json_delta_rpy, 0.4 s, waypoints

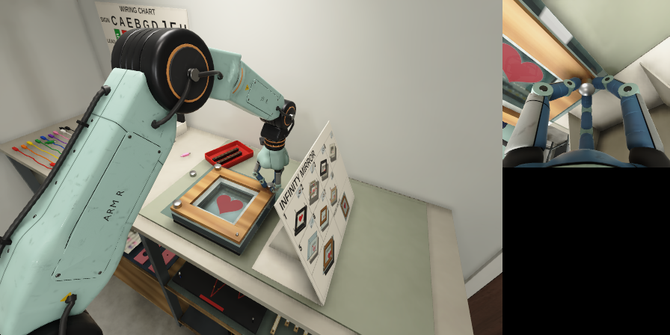R 425 -362 935, -1 0 -100, -28 -96 1, 20, tips 0 -17 146, 16 10 146, -15 10 146. Base. Camera -141 -247 1445, 79 -7 -61, -7 -100 3

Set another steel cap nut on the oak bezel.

{"arm": {"position": {"x": 0.4, "y": 1.5, "z": -0.7}, "rotation": {"roll": -0.4, "pitch": -0.9, "yaw": -55.1}, "grip": 0.04, "thumb": {"thumb_x": 0.0, "thumb_y": 13.9, "thumb_z": -6.7}, "index": {"index_x": -17.7, "index_y": -11.9, "index_z": -10.2}, "middle": {"middle_x": 16.6, "middle_y": -10.8, "middle_z": -10.6}}, "base": {"forward": 0.3, "left": 0.4, "turn_left": 0.0}}
